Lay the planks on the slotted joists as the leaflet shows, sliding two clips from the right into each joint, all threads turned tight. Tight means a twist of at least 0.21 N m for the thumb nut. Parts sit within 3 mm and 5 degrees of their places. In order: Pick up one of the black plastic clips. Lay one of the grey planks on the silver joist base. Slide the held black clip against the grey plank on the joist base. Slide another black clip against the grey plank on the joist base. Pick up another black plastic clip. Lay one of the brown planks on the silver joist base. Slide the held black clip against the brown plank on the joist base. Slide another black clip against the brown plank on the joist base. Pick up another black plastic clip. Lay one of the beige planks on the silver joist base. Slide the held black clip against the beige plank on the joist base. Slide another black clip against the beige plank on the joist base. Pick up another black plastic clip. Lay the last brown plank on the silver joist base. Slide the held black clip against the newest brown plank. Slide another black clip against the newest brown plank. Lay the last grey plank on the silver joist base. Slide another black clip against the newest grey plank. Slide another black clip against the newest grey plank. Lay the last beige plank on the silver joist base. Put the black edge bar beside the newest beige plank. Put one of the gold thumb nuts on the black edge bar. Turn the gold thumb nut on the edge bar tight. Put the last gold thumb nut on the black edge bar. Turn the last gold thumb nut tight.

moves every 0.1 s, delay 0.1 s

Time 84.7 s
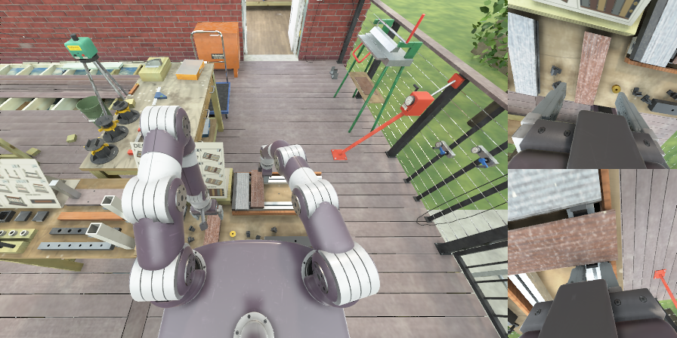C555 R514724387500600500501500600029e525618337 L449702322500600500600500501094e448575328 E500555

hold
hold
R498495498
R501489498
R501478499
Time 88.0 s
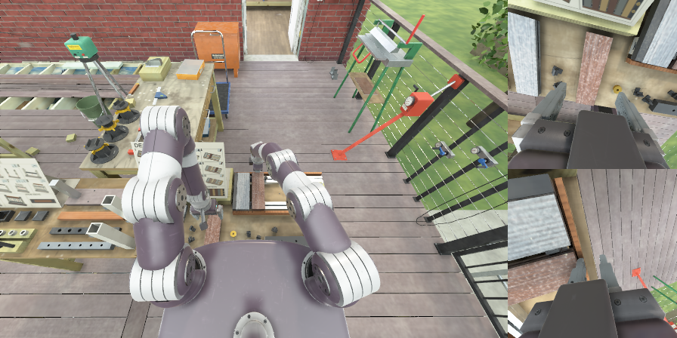C555 R504721401500598521500479598028e521621336 L449702322500600500600500501094e449575328 E500555

R503483496
R506482486498500500500
R512488471495500500500
R518496458492500500500
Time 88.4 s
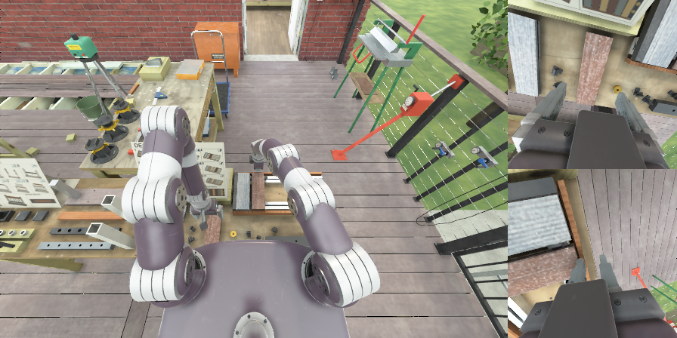C555 R505715398500598520500480598028e521611336 L449702322500600500600500501094e449575328 E500555

R522500452491500500500
R523501450490500500500
R522501450490500500500
R520502454491500500500
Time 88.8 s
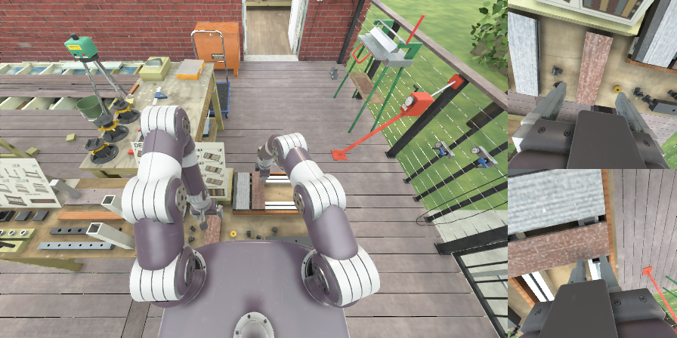C555 R514715379500600508500492600028e525600334 L449702322500600500600500501094e449575328 E500555

R513509466494500500500
R505516479496500500500
R498518490
R494514496
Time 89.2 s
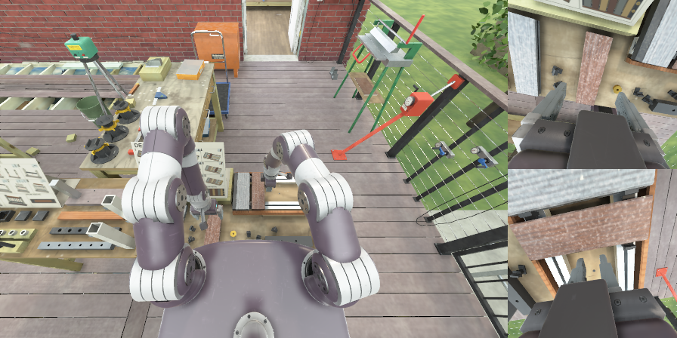C555 R518719367500600501500499600028e526601334 L449702323500600500600500501094e449575328 E500555

R491507498
R491502498
R494499499
hold
